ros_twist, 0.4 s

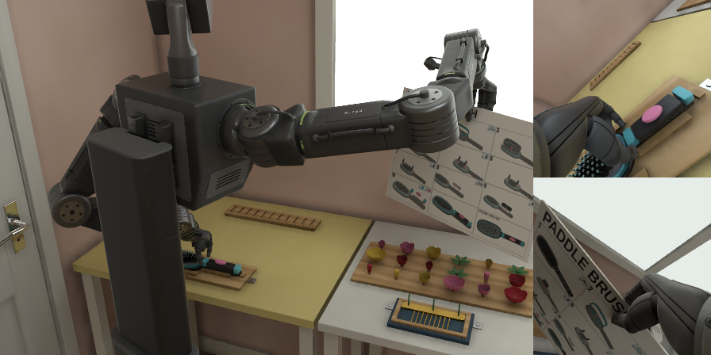R 558 -403 1328, 0 0 -100, 100 0 0, 0, tips 12 30 105, 16 42 105, 4 41 103, -11 38 102, -23 41 92. L 245 227 849, 1 -1 -100, -94 -35 0, 20, tips 12 -17 104, 12 -62 105, 5 -36 62, -9 -34 54, -18 -33 49. Base. Camera -708 -958 1758, 66 64 -40, 68 -73 -4

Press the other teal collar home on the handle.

right_twist: {linear: {x: 0.000, y: 0.000, z: 0.000}, angular: {x: 0.00, y: 0.00, z: 0.00}}
right_gripper: {position: 0.000}
right_thumb: {thumb_x: 0.000, thumb_y: 0.000, thumb_z: 0.000}
right_index: {index_x: 0.000, index_y: 0.000, index_z: 0.000}
right_middle: {middle_x: 0.000, middle_y: 0.000, middle_z: 0.000}
right_ring: {ring_x: 0.000, ring_y: 0.000, ring_z: 0.000}
right_little: {little_x: 0.000, little_y: 0.000, little_z: 0.000}
left_twist: {linear: {x: -0.002, y: -0.001, z: 0.004}, angular: {x: 0.00, y: 0.00, z: 0.00}}
left_gripper: {position: 0.010}
left_thumb: {thumb_x: 0.000, thumb_y: -0.010, thumb_z: 0.002}
left_index: {index_x: 0.000, index_y: 0.016, index_z: 0.000}
left_middle: {middle_x: 0.000, middle_y: 0.000, middle_z: 0.000}
left_ring: {ring_x: 0.000, ring_y: 0.000, ring_z: 0.000}
left_little: {little_x: 0.000, little_y: 0.000, little_z: 0.000}
cmd_vel: {linear: {x: 0.000, y: 0.000}, angular: {z: 0.000}}
